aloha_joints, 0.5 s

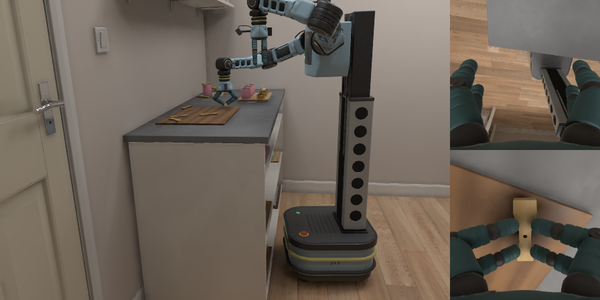R joints 63 38 -70 86 -111 91 33, 521 -195 839, 0 0 -100, -98 -19 0, 11, tips 19 -13 108, 19 14 108, -19 14 108, -19 -13 108. L joints 144 75 -117 124 -64 104 -41, 349 291 1095, 0 0 -100, 0 -100 0, 112, tips 19 66 131, 19 -66 131, -19 -66 131, -19 66 131. Torso joints 672. Base. Camera 393 1845 1171, 7 -96 -27, -100 -6 -4
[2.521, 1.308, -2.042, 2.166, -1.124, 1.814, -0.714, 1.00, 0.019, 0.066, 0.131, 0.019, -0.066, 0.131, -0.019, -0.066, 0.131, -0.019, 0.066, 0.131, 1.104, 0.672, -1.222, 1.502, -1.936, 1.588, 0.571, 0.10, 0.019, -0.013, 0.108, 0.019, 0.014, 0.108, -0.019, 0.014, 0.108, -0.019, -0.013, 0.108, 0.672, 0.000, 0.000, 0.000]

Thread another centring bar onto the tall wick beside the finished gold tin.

[2.521, 1.308, -2.042, 2.167, -1.123, 1.815, -0.713, 1.00, 0.019, 0.066, 0.131, 0.019, -0.066, 0.131, -0.019, -0.066, 0.131, -0.019, 0.066, 0.131, 1.021, 0.830, -1.131, 1.558, -1.872, 1.507, 0.788, 0.00, 0.019, -0.011, 0.107, 0.019, 0.010, 0.105, -0.019, 0.010, 0.106, -0.019, -0.010, 0.106, 0.672, 0.000, 0.000, 0.000]
